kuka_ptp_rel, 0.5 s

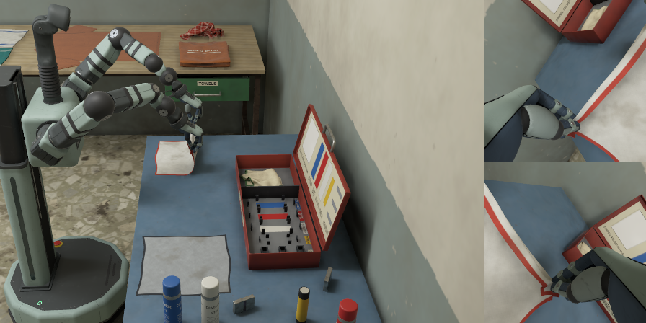R joints 139 24 54 100 54 -7 -21, 555 -119 101, -1 1 -100, 99 11 -1, 0, tips 14 34 105, 18 41 105, 2 40 105, -11 38 102. L joints 138 21 55 97 53 -8 -21, 558 89 104, 0 0 -100, -99 17 0, 0, tips 14 -34 105, 17 -44 106, 4 -42 105, -10 -38 102. Torso joints 555. Base. Camera 546 -1924 1132, 9 85 -52, 100 -9 3

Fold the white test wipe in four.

L: PTP_REL {A1 -0.13, A2 0.02, A3 -0.09, A4 0.02, A5 -0.11, A6 0.15, A7 -0.02}
